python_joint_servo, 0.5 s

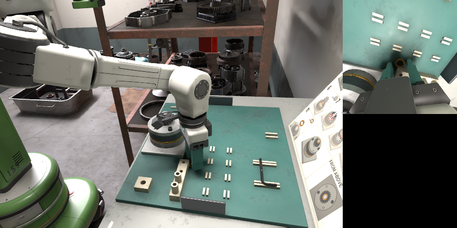R joints 61 96 -113 113 86 -67 27, 807 -130 38, 0 0 -100, 43 -90 0, 40. Torso joints 349. Base. Camera 893 -651 507, -22 83 -52, 97 21 -8
arm.servo_j([1.058, 1.676, -1.970, 1.979, 1.510, -1.162, 0.465])
arm.gripper.move(0.040)
torso.move(0.349)
base.move(0.000, 0.000, 0.000)

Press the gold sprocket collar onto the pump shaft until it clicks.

arm.servo_j([1.056, 1.658, -1.986, 1.974, 1.487, -1.154, 0.468])
